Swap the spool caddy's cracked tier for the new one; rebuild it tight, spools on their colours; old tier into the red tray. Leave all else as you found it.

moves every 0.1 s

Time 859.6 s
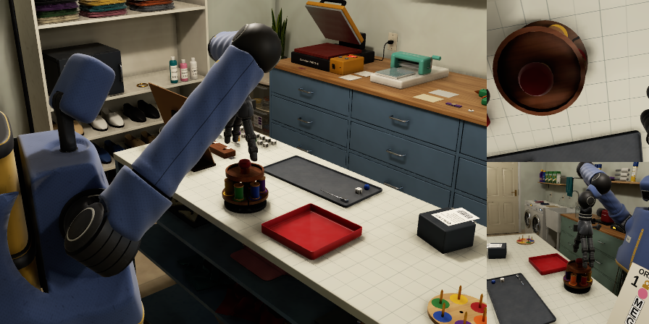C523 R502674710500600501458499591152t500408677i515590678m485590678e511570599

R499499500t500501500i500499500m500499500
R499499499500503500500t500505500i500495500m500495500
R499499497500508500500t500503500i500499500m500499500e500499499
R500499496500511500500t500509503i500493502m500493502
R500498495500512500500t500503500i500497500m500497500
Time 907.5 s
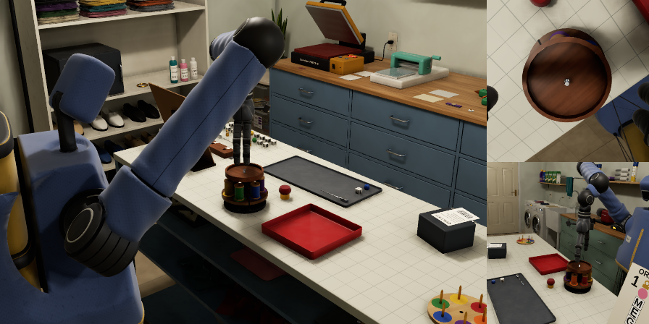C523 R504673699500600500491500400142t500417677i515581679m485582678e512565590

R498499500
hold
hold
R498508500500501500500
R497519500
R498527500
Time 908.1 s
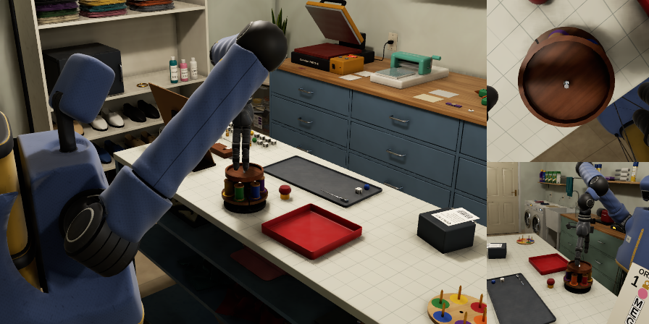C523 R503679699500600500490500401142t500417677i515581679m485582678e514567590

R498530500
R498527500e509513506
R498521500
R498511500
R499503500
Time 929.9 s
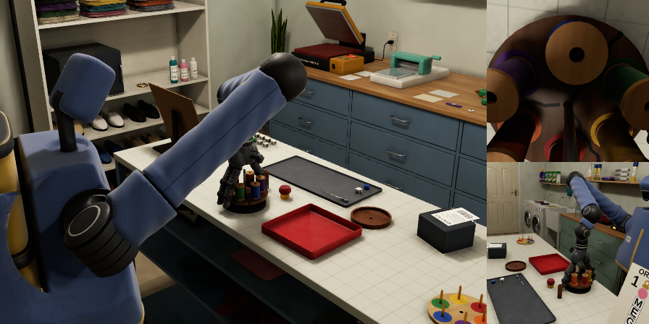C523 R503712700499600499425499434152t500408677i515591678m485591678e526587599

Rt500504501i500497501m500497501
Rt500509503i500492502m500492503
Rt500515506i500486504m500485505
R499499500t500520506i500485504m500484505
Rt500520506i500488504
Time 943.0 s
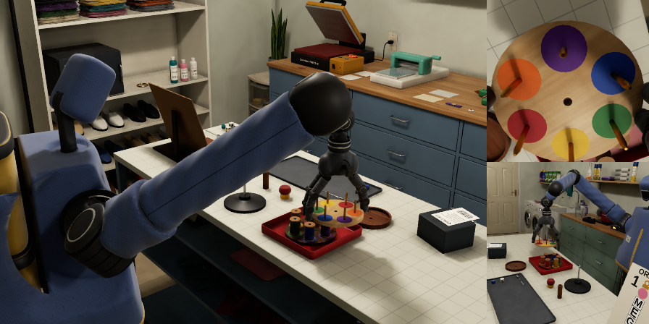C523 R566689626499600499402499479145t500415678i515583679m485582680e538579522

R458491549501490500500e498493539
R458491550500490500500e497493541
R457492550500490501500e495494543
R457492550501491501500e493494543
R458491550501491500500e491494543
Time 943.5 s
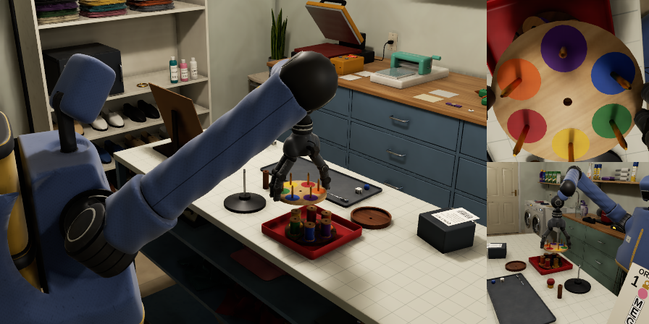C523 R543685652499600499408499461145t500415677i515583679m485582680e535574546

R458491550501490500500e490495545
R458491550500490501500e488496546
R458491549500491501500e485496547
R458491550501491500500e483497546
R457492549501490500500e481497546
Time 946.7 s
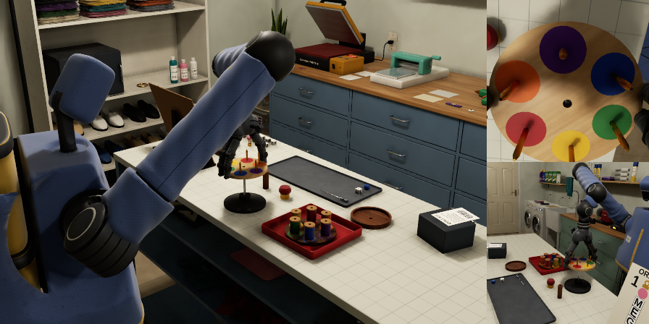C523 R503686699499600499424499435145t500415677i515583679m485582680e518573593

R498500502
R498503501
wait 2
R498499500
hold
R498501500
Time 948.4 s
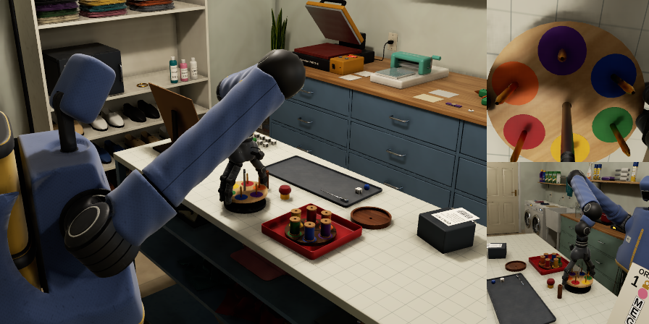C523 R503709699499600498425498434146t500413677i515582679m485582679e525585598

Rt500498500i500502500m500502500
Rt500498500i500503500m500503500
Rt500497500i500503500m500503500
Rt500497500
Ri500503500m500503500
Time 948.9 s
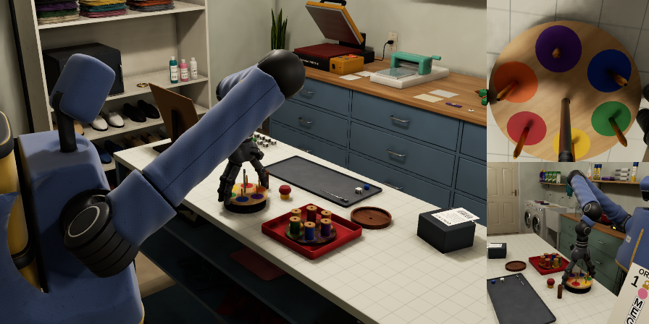C523 R503709699499600498425498434152t500408676i515587679m485586679e525585598

Rm500503499
Ri500502499m500503499
Ri500501499
Rt500501500
Ri500501500
Ri500501500m500501500
hold
R499497501
R499483501
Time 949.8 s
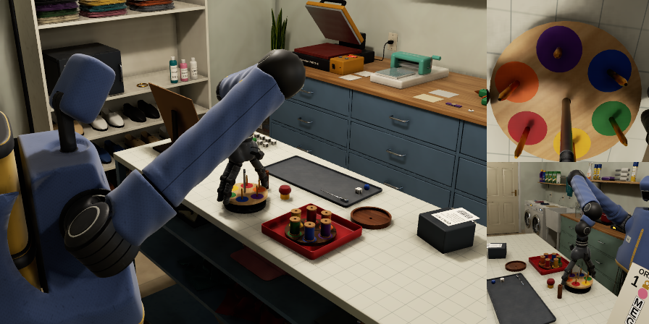C523 R503708699499600498425498434152t500408676i515591678m485591678e525585598

R499467500
R498458499
R500459498t500504500i500496500m500496500
R505473492t500504502i500497501m500498501e495485488
R510487485t500509503i500494502m500494502e502491483
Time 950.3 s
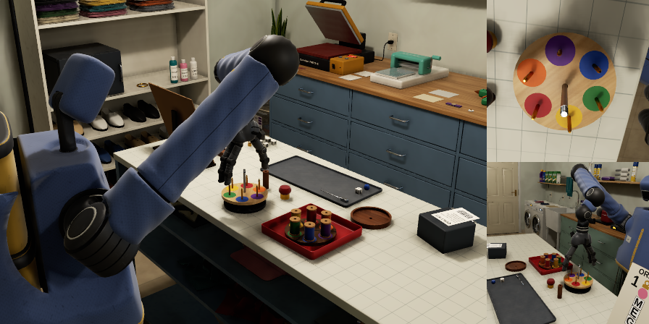C523 R505691696500600499425499434152t500412677i515588679m485588679e521576592

R514496478t500504500i500496500m500497500
R515498476t500506499i500493499m500494499
R515500475t500507498i500491499m500492498
R515500476t500508499i500490499m500491499
R515500476499501500500t500507499i500491499m500490499
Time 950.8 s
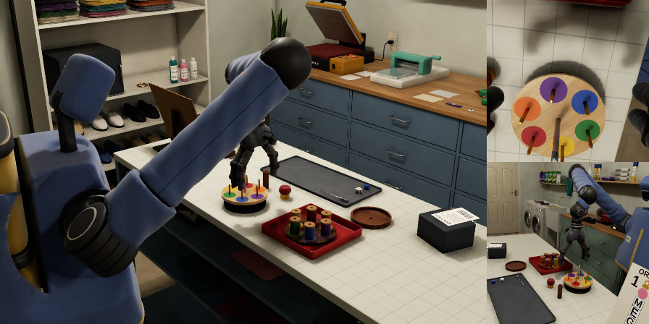C523 R513691683499600499425499434128t500424677i515573678m485575678e526574579

R515499476t500506500i500494500m500489500
R515500476t500506500i500495500m500490500e508499477
R515499476500500500500t500506500i500491500m500493500e507499476
R514499476t500507500i500489500m500496500e507500477
R515500476t500508500i500488500m500492500e508501477
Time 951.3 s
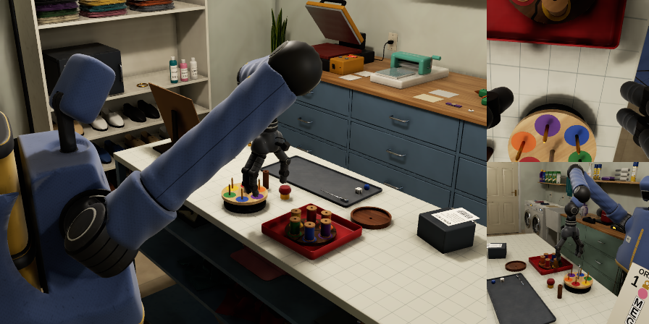C523 R522691670499600499424498435105t500434677i515561678m485563678e530574566

R515500476t500508500i500495500m500489500e507501478
R515500476t500508500i500492500m500488500e507502478
R515499476t500507500i500495500m500490500e506502477
R515499476499501501500t500507500i500492500m500493500e505502477
R514499476t500507500i500489500m500495500
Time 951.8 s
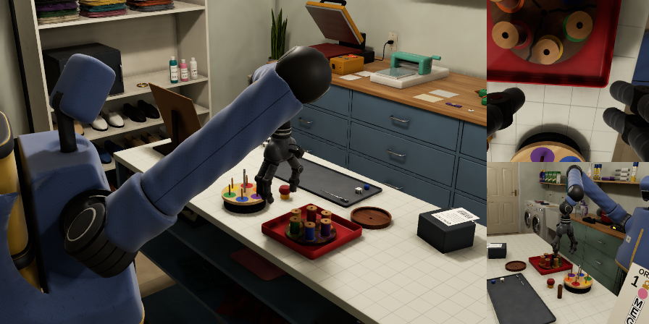C523 R531691657498600498424497435081t500446677i515550678m485548678e534574553

R515499476t500508500i500488500m500492500
R515499476t500511500i500488500m500489500
R515499476t500512500i500493500m500488500
R514500477t500512500i500495500m500490500
R512500480t500510500i500495500m500495500e502501481
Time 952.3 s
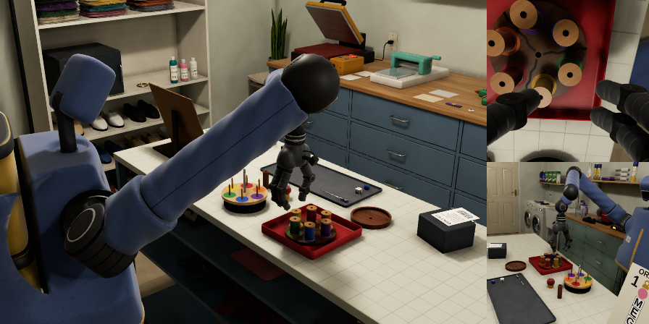C523 R540692644498600498424497435051t500462677i515537678m485534678e536575540

R507499488t500505500i500495500m500496500e501500489
Ri500498500e501500497
Rt500508498i500494499m500493499
Rt500504499i500498499m500498499
Rt500500501i500499500m500501500
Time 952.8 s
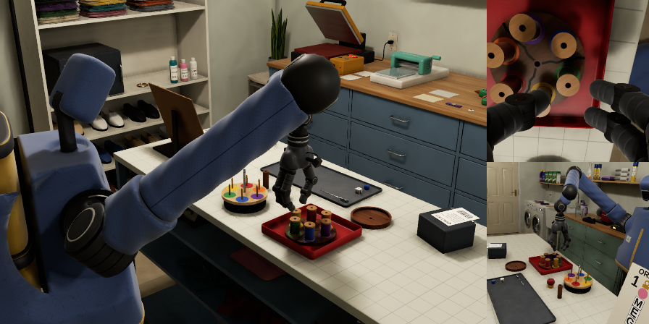C523 R541691642498600498424497435037t500470676i515531677m485529677e536575537

R499499500t500497501
R499504500500502500500
R498513501500505500500
R498523502500506500500
R499529501
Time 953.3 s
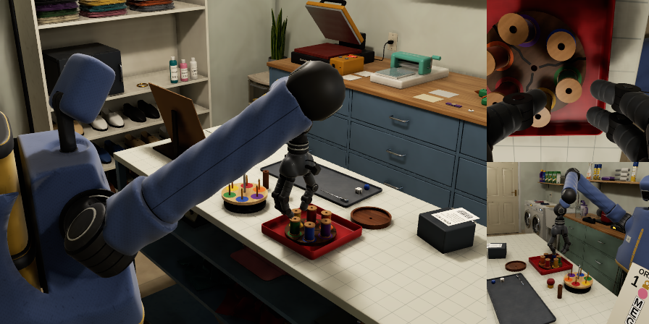C523 R541699642498600498420497440042t500467677i515532678m485531678e539578538

R499528500e510515505
R499523500
R498515501
R498507500
hold
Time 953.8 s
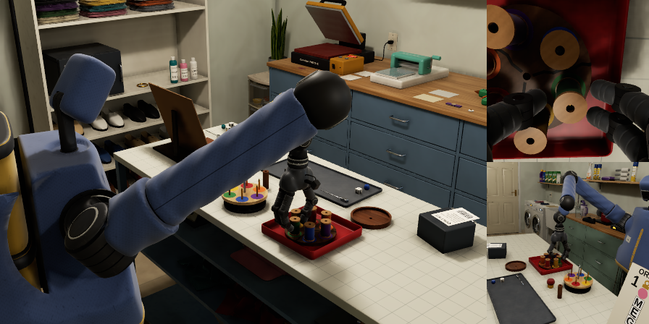C523 R541708642498600498420497440042t500467677i515532678m485531678e542584540

hold
R499498501t500509500i500492500m500492500
Rt500512500i500488500m500488500
Rt500511500i500488500m500488500
Rt500503499i500498499m500498499
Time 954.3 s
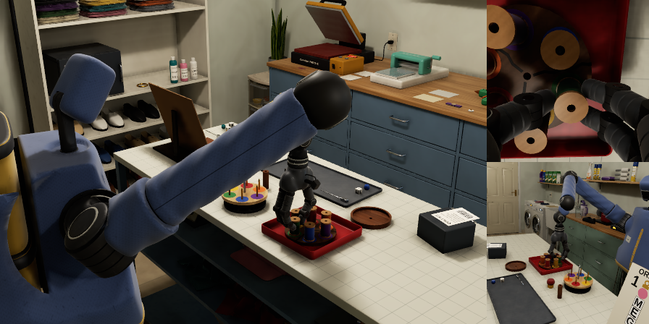C523 R541708642498600498420497440023t500476677i515522678m485522679e542584540

Rt500507497i500496498m500496498
Rt500512495i500492497m500492497
Rt500514495i500490497m500490497
Ri500489497m500489497
Rt500513495
hold
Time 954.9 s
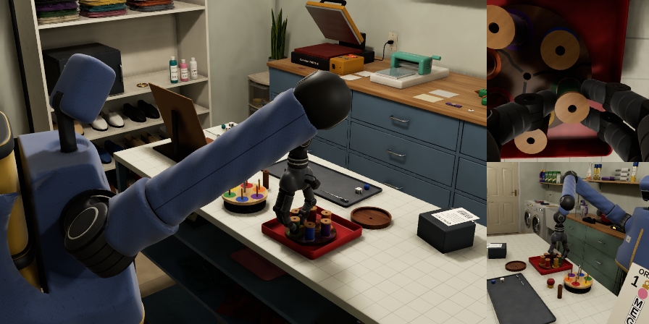C523 R541708642498600498420497440021t500478676i515522678m485521678e542584540

hold
R499482501
R499465501
R498451500e484477492
R497448501e481475494
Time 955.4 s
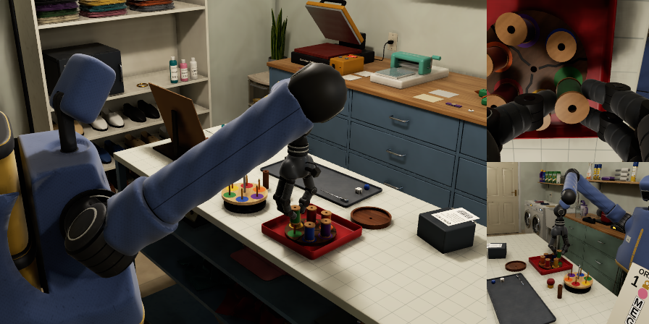C523 R541696642498600499420497440021t500478676i515522678m485521678e538578538

R492454508e483478501
R485466516500498500500e487484511
R475482527499496500500e491489525
R465493537499495500500e493495536
R457499545500495500500e492497544
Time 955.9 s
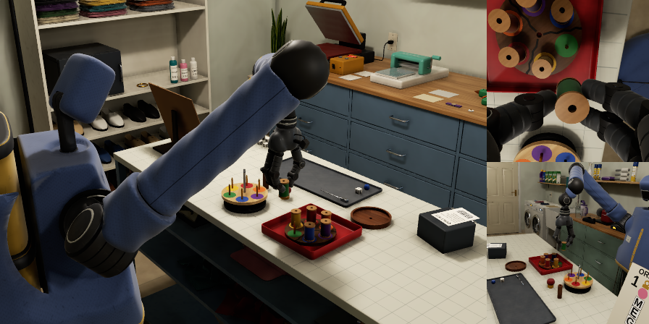C523 R531681653498600498423497436021t500478676i515522678m485521678e530569547

R454500548500494500500
R453499549500493500500
R453500550501494500500
R453500550501494500500e484501550
R454501548501494501500e481500549
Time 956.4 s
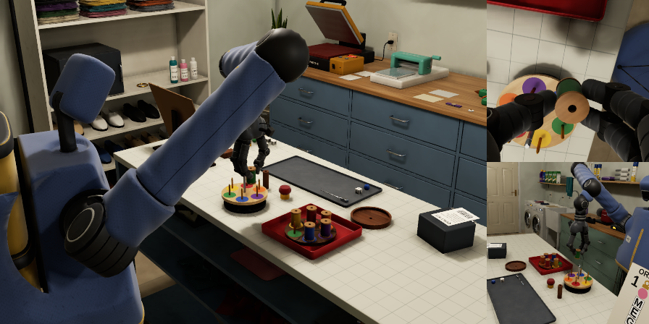C523 R507681679499600497430497428021t500478676i515522678m485521678e522568574

R458500543501494501500
R466502535501495500500
R478508523501497500500
R488514512
R496510503
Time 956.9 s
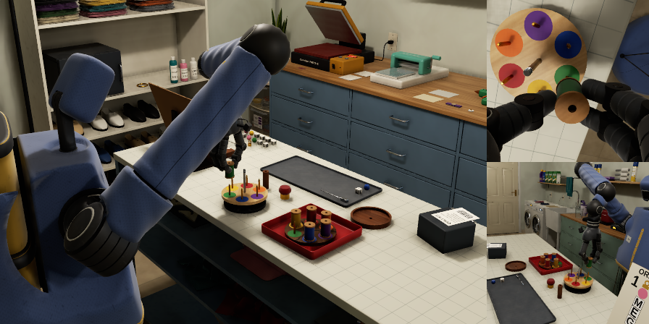C523 R491685695499600498436497423021t500478676i515522678m485521678e516570591

R499503500
hold
hold
R499508501498499500500
R500516502496499499500
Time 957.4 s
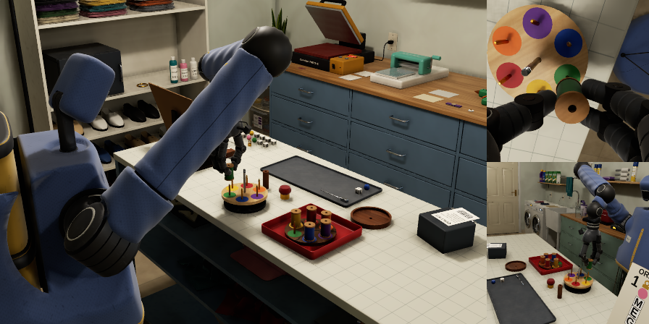C523 R491687695498600497436497423021t500478676i515522678m485521678e516571593

R500522503497500499500
R499522501
R498522499
R498520499t500510497i500492498m500492498
R499512500t500503499i500497499m500497499
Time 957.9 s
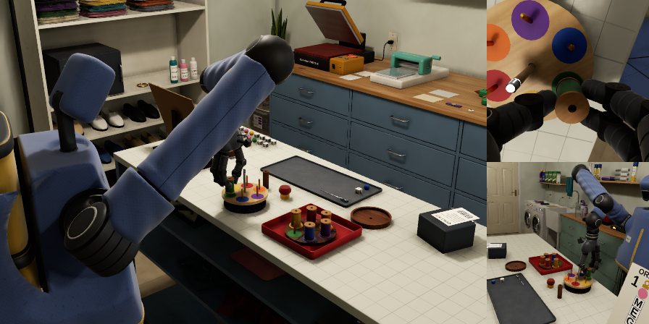C523 R491699695499600495436495423021t500478676i515522678m485521678e518577598

Rt500499500i500501500m500501500
Rt500498500i500502500m500502500
Rt500497500i500503500m500503500
Rt500496500i500504500m500504500
Rt500492500i500507500m500508500
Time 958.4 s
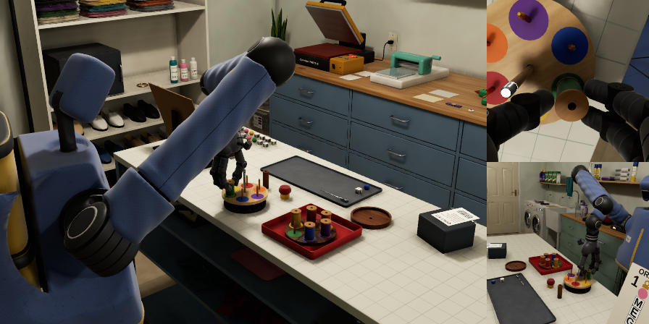C523 R491700695499600495436495423029t500474676i515526678m485525678e519578598

hold
hold
hold
hold
hold
R499483500e494490496
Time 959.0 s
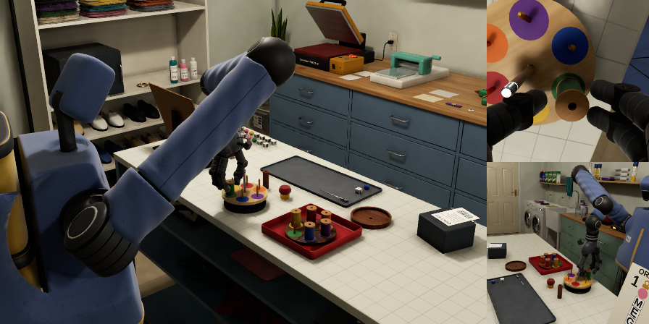C523 R491700695499600495436495423041t500467676i515531678m485531678e519578598

R499465500e488481491
R499452499e485476487
R502452496e486477485
R511462489500499500500e493481480
R520478480500498500500e503488474
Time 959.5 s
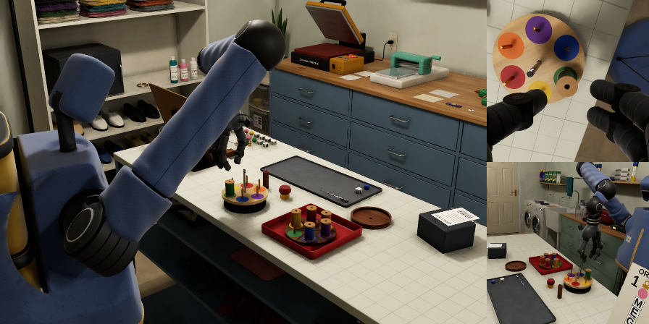C523 R494679693499600495437496423041t500467676i515532678m485531678e513566590

R531495468500497501500e515496466
R539505459500496501500
R543510453500496500500
R544511452500496500500
R544512452500496500500e519505453
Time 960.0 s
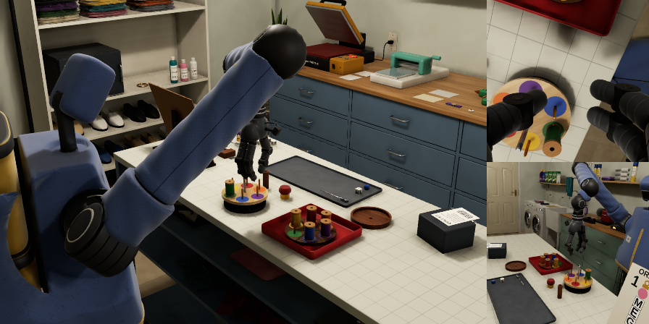C523 R515682671498600496442496419041t500467676i515531678m485531678e524566567

R545512453500496499500e516505454
R544511453500495499500e515506455
R545511453500495500500e514507456
R544511454500496500500e512508457
R541510456500496499500e509509461
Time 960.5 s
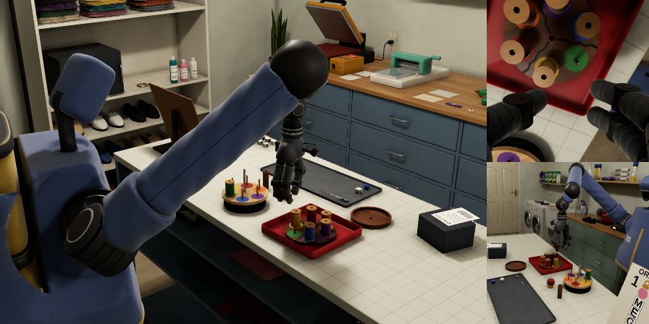C523 R540689646498600498449497414041t500467676i515531678m485531678e531570542

R533508464500497499500e506507469
R523505474500498499500
R512502488
R503500497
hold
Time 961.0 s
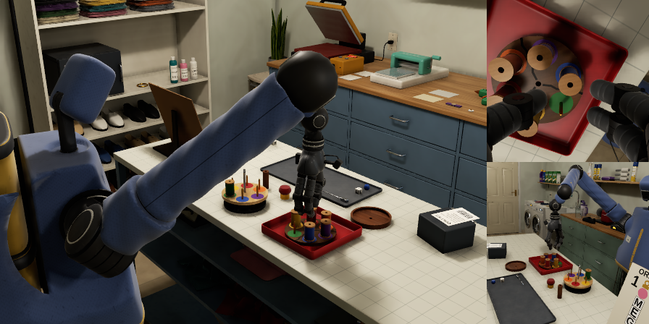C523 R551692634499600498452498412041t500467676i515531678m485531678e533572531

hold
hold
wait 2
R498498501
hold
hold
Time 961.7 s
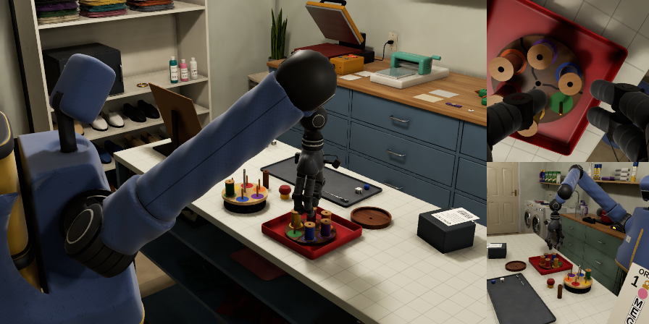C523 R551691634499600498452498412041t500467676i515532678m485531678e533571532

hold
R499508499
R498519499500499500500
R498527499
R499528500
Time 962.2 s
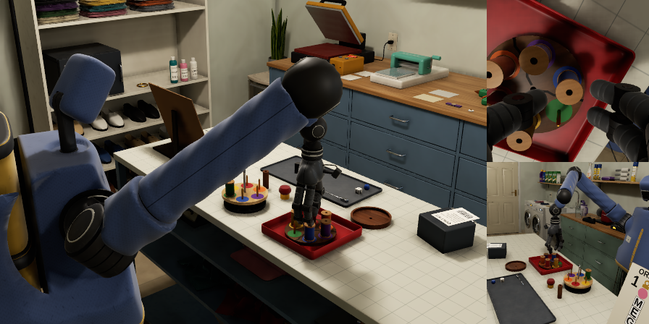C523 R551701633499600498453497412041t500467676i515531678m485531678e536575532

R499525500e511514505
R498520501e508511504
R498511501500500500500e505507502
hold
R499498500
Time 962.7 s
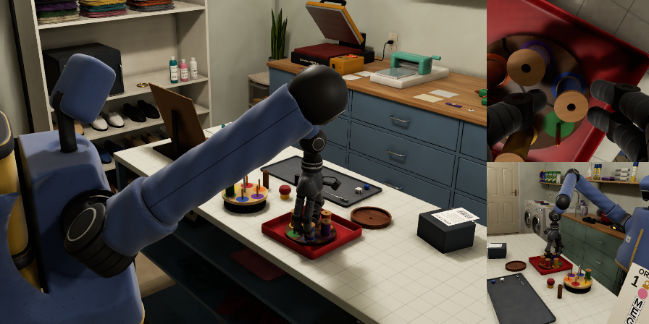C523 R551708634499600498453497412041t500467676i515531678m485531678e539579534

Rt500504500i500496500m500496500
Rt500512500i500488500m500488500
Ri500488500m500488500
Rt500502500i500498500m500498500
Rt500505498i500496498m500496498
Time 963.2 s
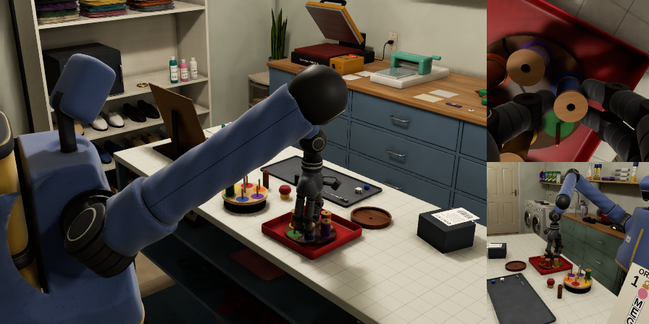C523 R551708633499600498453497412024t500476677i515523678m485522678e539579534

Rt500511496i500492497m500493497
Rt500515494i500488496m500488496
Rt500513495m500490497
Rt500510496i500491497m500493498
Rt500508498i500493498m500495499
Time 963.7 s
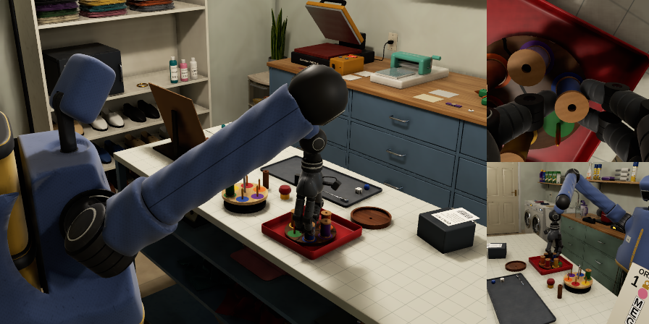C523 R551708634499600498453497412019t500479675i515521677m485519677e539579534

hold
R498496500
R498483500
R499466501
R499452501
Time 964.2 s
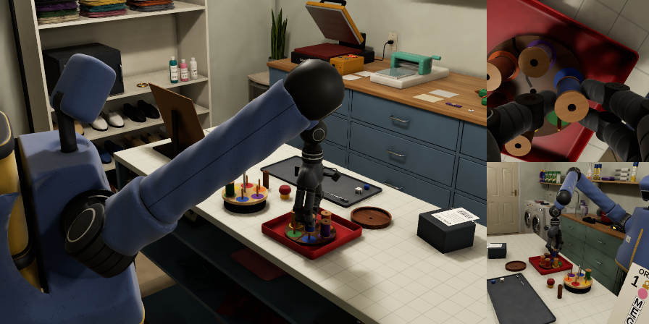C523 R551699633499600498453498412019t500479676i515521678m485520677e537576532

R497448502e481476495
R493454508500501500500t500510497i500491498m500493498e482478502
R486465516499503500500t500508497i500492498m500495498
R475481528499504500500t500510496i500491497m500493498
R465493538500506500500t500508497i500492497m500494498
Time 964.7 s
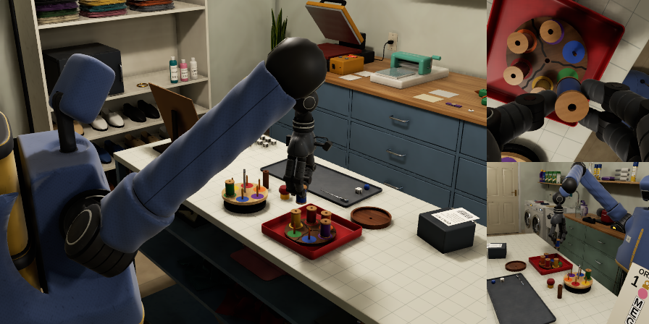C523 R543680642499600498449497414019t500479676i515521678m485520677e529566536

R458499545500507500500t500509497e498501539
R455500548500507500500e496500544
R453500550500507500500t500510496i500491497m500493498e495502546
R452500550500508500500t500512495i500489496m500492497e495504547
R453500550501508500500m500491497e493505548
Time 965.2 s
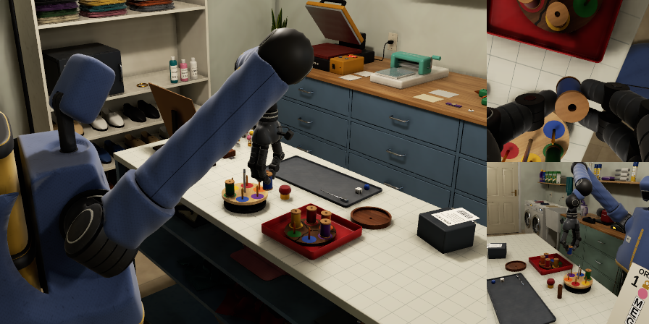C523 R519681668499600497437497422019t500479676i515521678m485519677e525566560

R455500549501507501500e492506546
R459501543501506501500
R466502536501505500500
R478508523501504500500
R488513511t500510496i500491497m500493497
